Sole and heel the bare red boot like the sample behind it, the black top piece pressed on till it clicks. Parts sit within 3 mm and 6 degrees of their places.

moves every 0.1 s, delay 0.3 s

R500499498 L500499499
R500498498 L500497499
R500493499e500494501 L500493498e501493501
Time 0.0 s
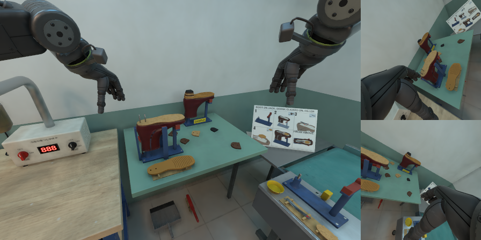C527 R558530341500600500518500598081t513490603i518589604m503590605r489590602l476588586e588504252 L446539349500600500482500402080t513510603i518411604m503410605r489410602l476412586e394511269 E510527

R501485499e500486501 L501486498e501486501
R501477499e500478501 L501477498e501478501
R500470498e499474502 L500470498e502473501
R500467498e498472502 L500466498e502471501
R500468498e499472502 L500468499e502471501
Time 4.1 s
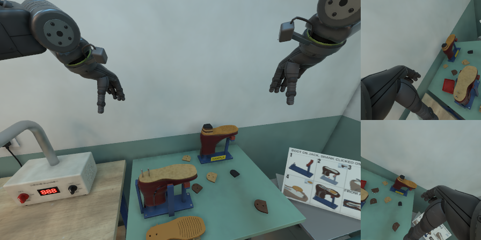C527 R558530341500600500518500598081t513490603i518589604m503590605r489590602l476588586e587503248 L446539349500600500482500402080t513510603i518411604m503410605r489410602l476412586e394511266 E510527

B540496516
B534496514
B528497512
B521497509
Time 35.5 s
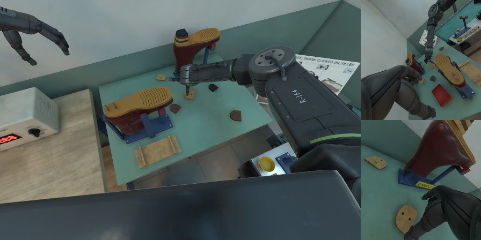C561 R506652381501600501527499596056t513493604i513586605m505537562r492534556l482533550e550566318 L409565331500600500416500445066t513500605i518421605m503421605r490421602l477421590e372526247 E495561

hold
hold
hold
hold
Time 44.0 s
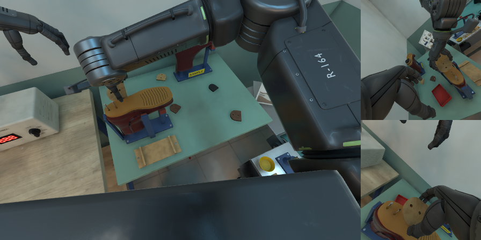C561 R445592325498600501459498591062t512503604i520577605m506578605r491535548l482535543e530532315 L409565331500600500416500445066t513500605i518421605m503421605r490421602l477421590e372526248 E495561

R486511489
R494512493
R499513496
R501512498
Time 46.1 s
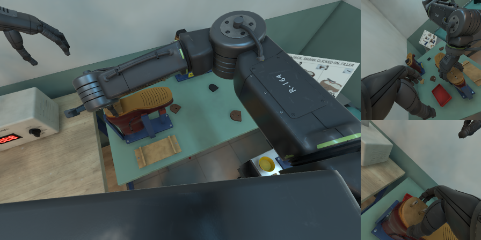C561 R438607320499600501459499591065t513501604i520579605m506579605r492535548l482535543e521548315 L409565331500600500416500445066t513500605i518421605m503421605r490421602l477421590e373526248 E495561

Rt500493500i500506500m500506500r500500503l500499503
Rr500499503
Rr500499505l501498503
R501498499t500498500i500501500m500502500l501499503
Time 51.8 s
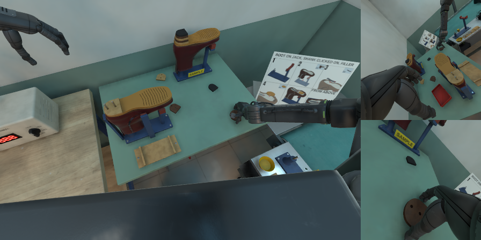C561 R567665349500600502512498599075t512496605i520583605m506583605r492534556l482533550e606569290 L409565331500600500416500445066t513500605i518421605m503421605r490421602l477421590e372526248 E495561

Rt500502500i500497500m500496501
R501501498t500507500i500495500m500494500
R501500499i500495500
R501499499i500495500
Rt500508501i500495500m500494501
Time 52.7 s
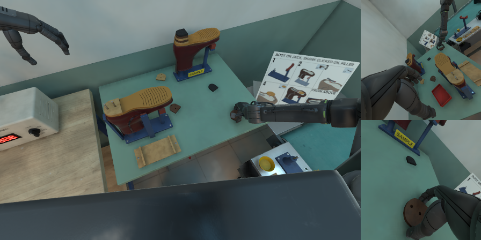C561 R567665349500600501512499599063t512500604i520575605m505577605r492534556l482533550e606568290 L409565331500600500416500445066t513500605i518421605m503421605r490421602l477421590e372525248 E495561

Rt501512500i499495500m500496500r500500498l500500498
Rt501520499i499491500m500493499
Rt501521499i499491500m500492499r500500497l501500498
Rt501521499i499489500m500490499l501500498
R500498499r500500498
R500489499r500500498l500500498
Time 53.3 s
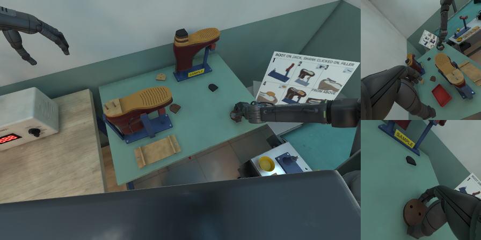C561 R567665349500600501512499599057t513504604i520573605m505573605r492534554l482533549e606568289 L409565331500600500416500445066t513500605i518421605m503421605r490421602l477421590e372526248 E495561

R498476499r500500498l500500498e506485497
R488458499500498500500e508476497
R476444498500496500500r500500498l500500498e507473498
R462437496500494500500e504474501
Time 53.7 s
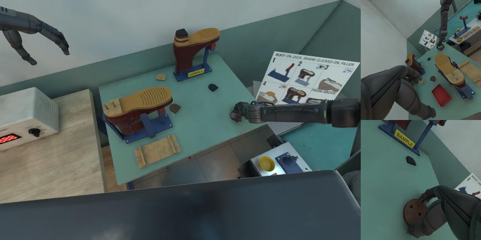C561 R567663348500600501512499599056t513504604i520573606m506573605r492533552l482533547e607567289 L409565331500600500416500445066t513500605i518421605m503421605r490421602l477421590e372525248 E495561

R451435495500492500500e498476507
R443437494500491500500r500501498l500501499e491477515
R438439494500490500500
R434442492499490500500
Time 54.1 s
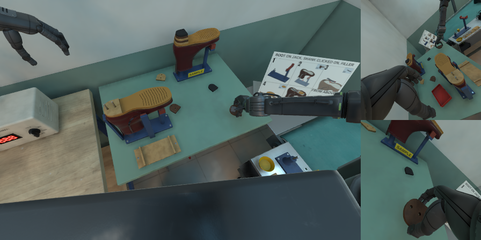C561 R561649348500600502509498600056t513504604i520573606m506573605r492533550l482533545e609561288 L409565331500600500416500445066t513500605i518421605m503421605r490421602l477421590e372526248 E495561

R432444492499490500500
R430447491499490500500e466477534
R429449490500489500500t500521498r499501499l500501499e461475535
R428451489500489500500e455474535
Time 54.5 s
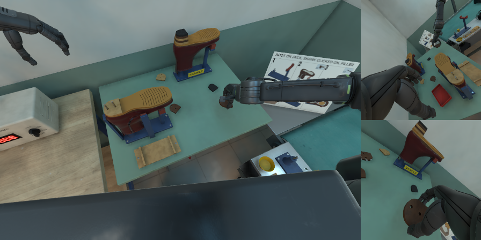C561 R542630347500600502499498600056t513504604i520573606m506573605r492534548l482534544e605554293 L409565331500600500416500445066t513500605i518421605m503421605r490421602l477421590e372526248 E495561

R427453488500489500500e452473533
R426455487500489500500e443466531
R425458486500489500500e437455526
R424461485500489500500e431455521
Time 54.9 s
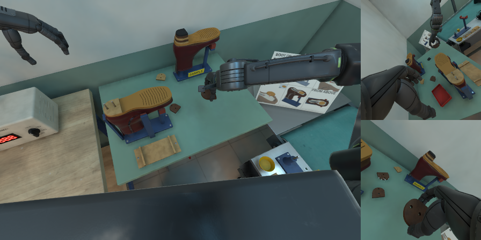C561 R520613344500600501488499599056t512504604i520573606m506573605r491535547l482535543e594546304 L409565331500600500416500445066t513500605i518421605m503421605r490421602l477421590e372525248 E495561

R422464484500490500500e430462516
R421469482500490500500e428470511
R420474481500490501500e425471504
R419482479500491501500t502521498i500489499r500501500e424480501
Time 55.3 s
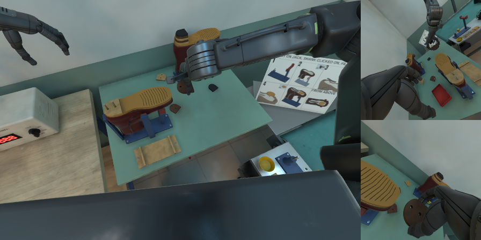C561 R496600340500600501476499597056t511504604i520573606m506573605r491535547l482535543e575534313 L409565331500600500416500445066t513500605i518421605m503421605r490421602l477421590e372526248 E495561

R420489478500493501500e424491498
R426498477500495501500e431504498
R437504479500496501500e442520500
R453506483e458526501
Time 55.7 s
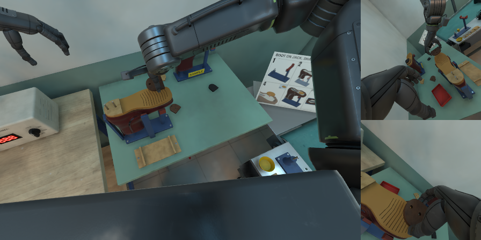C561 R470591334500600501466499594056t512504604i520573606m506573605r491535547l482535543e551524315 L409565331500600500416500445066t513500605i518421605m503421605r490421602l477421590e372526248 E495561

R469506489e473526502
R484504493
hold
Rt503521498m499490498
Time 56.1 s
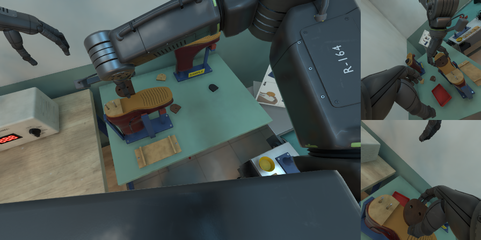C561 R449591328501600501461500592056t512504604i521573605m506573605r491536547l482535543e532527314 L409565331500600500416500445066t513500605i518421605m503421605r490421602l477421590e373526248 E495561

hold
hold
hold
hold
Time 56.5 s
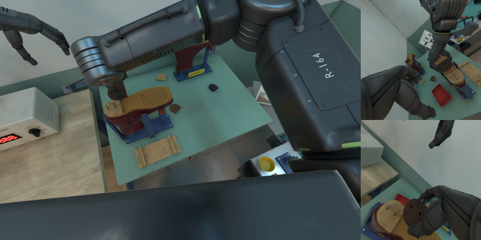C561 R445592326500600501461499592056t512504604i521573605m506573605r491536547l482535543e528531314 L409565331500600500416500445066t513500605i518421605m503421605r490421602l477421590e373525248 E495561

hold
R503499500
hold
Rt500521499
R502499499
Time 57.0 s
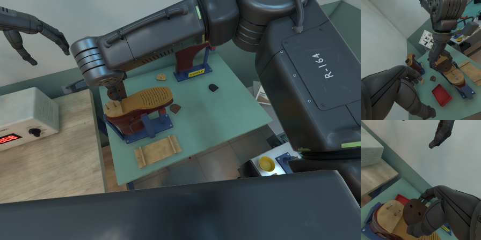C561 R444592326500600501461499592056t514504604i521573605m505573605r491536547l482535543e528531314 L409565331500600500416500445066t513500605i518421605m503421605r490421602l477421590e373525248 E495561

hold
hold
hold
hold
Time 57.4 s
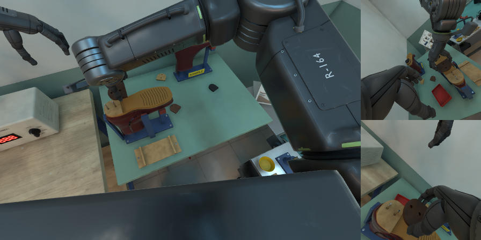C561 R445592326500600501461499592056t513504605i521572605m505573605r491536547l482535543e528531314 L409565331500600500416500445066t513500605i518421605m503421605r490421602l477421590e373526248 E495561

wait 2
R492503492500499500500e492509500
R484506486500498500500e485518500
R479509483e478520498
R480510484
R486510488
R493511493501499501500
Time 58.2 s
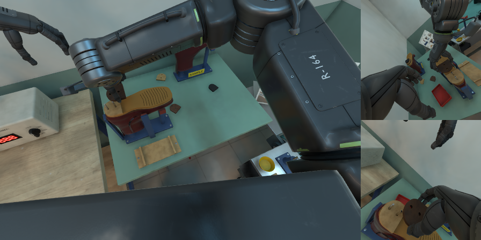C561 R442594324500600501460499592056t513504605i521572605m505573605r491536547l482535543e525535314 L409565331500600500416500445066t513500605i518421605m503421605r490421602l477421590e372526248 E495561

R499512497
R501513498e499516502
R501509499e498512501
R501506499e499510501
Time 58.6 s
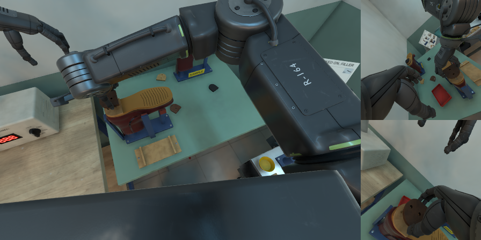C561 R437597321500600501459499591056t513504605i521572605m505573605r491536547l482535543e521538314 L409565331500600500416500445066t513500605i518421605m503421605r490421602l477421590e373526248 E495561

R501502499e499504500
Rt500521498i498490500m500491499
hold
hold
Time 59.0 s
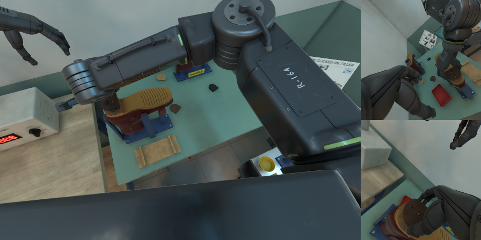C561 R437600321499600501459499591056t513504605i521572605m505573605r491536547l482535543e521541314 L409565331500600500416500445066t513500605i518421605m503421605r490421602l477421590e373525248 E495561

R502508499e499512501
R502515499t500516499i500492500m500493499e500522502
R502516499t500505500i500497500m500497500e501522502
R501511499t500499500i500501500m500501500
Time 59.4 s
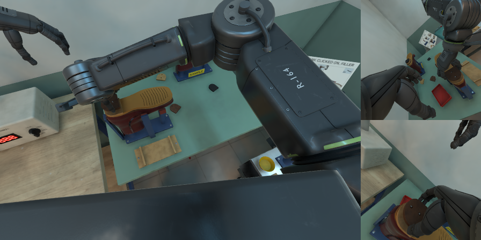C561 R437600321499600501459498591056t513504605i520573605m505573605r491536547l482535543e521541314 L409565331500600500416500445066t513500605i518421605m503421605r490421602l477421590e373525248 E495561

R501506499t500499500m500501500
Rt500499500i500502500m500502500
Rt500498500i500503500m500502500
Rt500495500i500506500m500506500r500499501l500499501
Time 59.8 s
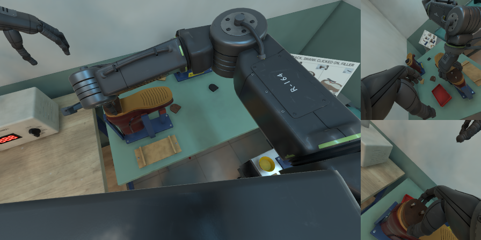C561 R437605321499600501459499591059t513502604i520574605m505574605r491536547l482535543e521547315 L409565331500600500416500445066t513500605i518421605m503421605r490421602l477421590e373525248 E495561

Rt500493500i500507500m500508500r500499504l500500502
Rt500496500r500499503l500499503
Ri500503500m500503500r500499506l501498503
R502498499t500498500i500503500m500503500l501498504 L501499498
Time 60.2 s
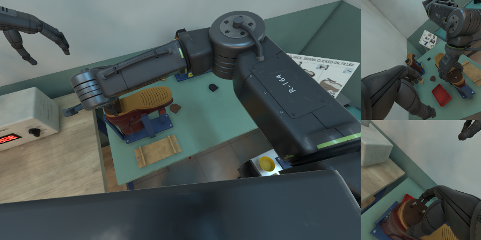C561 R437605321499600501459498591064t513500604i520577606m505577605r491536547l482535543e521548315 L409565331500600500416500445066t513500605i518421605m503421605r490421602l477421590e373525248 E495561

R502493499t500498500m500502500l500500503 L499495491
R502485499r500500502l500500502 L496491483
R501474499l500500501 L491485469
R501465498t500502500i500498500m500498500l501499502e500477498 L488481459
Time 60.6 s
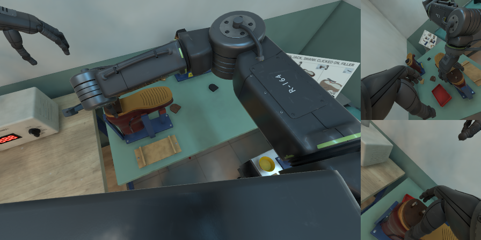C561 R437605321499600501459498591075t513495605i520583605m505583605r491534553l482533547e521548315 L409565331500600500416500445066t513500605i518421605m503421605r490421602l477421590e373525248 E495561

R501467498t500505501l501500501e501477498 L489484460
R500474498t500502500e501481498 L492489467
R501482499t500506501i500498500m500497500e499487498 L495493474
R501485501t500499500i499500500m499500500e497487497 L496495478
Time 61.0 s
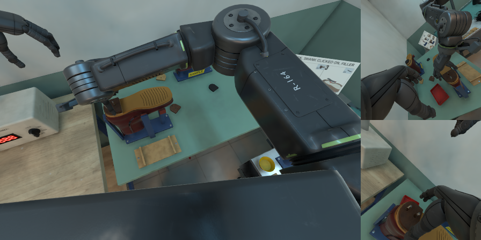C561 R437599320499600501459498591078t513494605i520584606m505584605r491534555l482533549e521544314 L407561323500600501416500445066t513500605i518421605m503421605r490421602l477421590e370529241 E495561

R501486500i500501500m500501500e498487497 L497496479499500500500
R500486499t500497499i500501500e497485496 L496496479
R500486498e497486496 L496495478e498509486
R500488498e498488497 L496497478e500502483
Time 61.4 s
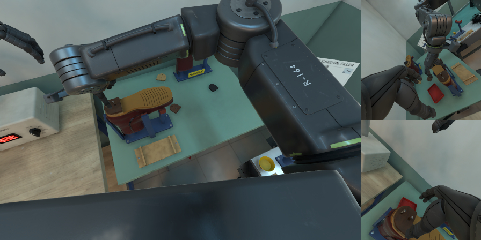C561 R437591321499600501459498591071t513498605i520582606m505582605r492534555l482533550e522537314 L404559313500600501416500445066t513500605i518421605m503421605r490421602l477421590e368538233 E495561

R501490499 L497499479e500500480
R502492499 L499502480e501497480
R503494499 L499503480e502495478
R503494499 L498505479e504488474
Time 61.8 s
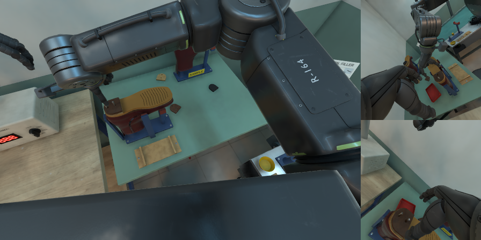C561 R437588321499600501459498591074t513496604i520583606m505583605r492534555l482533550e522534313 L403558308500600501417500445066t513500605i518421605m503421605r490421602l477421590e367541230 E495561

R503494499 L497505478e507481471
R503494499e500493498 L497505479e508479472
R503494499e500490497 L498505479
L497508473
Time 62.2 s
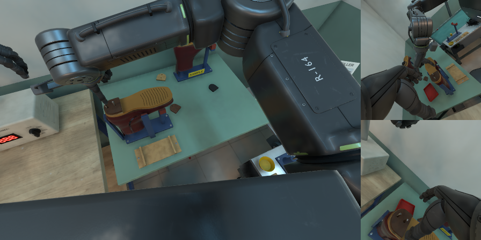C561 R437586321499600501459498591074t513496604i520583606m505583605r492534555l482533550e522532313 L402559301500600501416500445066t513500605i518421605m503421605r490421602l477421590e368537220 E495561

L496513465
L496514465
L497511470
R501499498500500500500 L499507481
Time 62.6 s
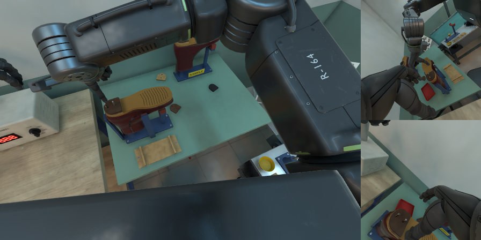C561 R437584321499600501459499591074t513496604i520583606m505583605r492534555l482533550e522529312 L401561294500600500416500445066t513500605i518421605m503421605r490421602l477421590e372530209 E495561

hold
hold
hold
hold
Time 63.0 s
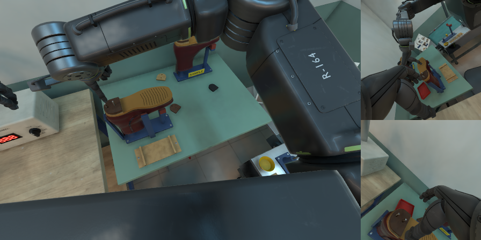C561 R437584321499600501459499591074t513496604i520583606m505583605r492534555l482533550e522529313 L399565286500600501416500445066t513500605i518421605m503421605r490421602l477421590e376528202 E495561

hold
hold
hold
B500500502
